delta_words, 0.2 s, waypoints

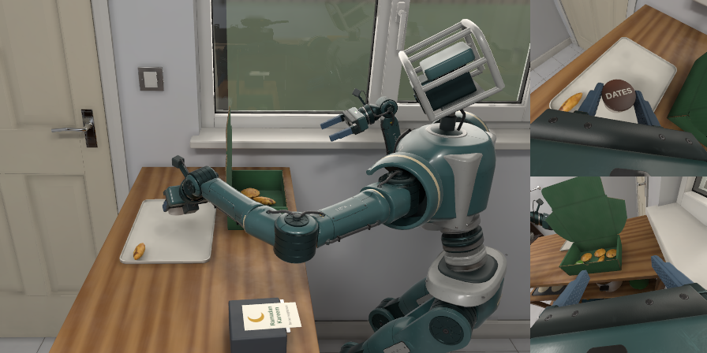R 220 563 1580, -92 38 -13, -14 0 99, 110. L -232 646 1199, -43 65 62, 86 9 50, 53. Base. Camera 765, 1 42 91, 100 -1 0

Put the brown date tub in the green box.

R right 0 tipaway 0 L right 91 up 16 near 39 tipnear 7 cw 13 tipright 1 close 4
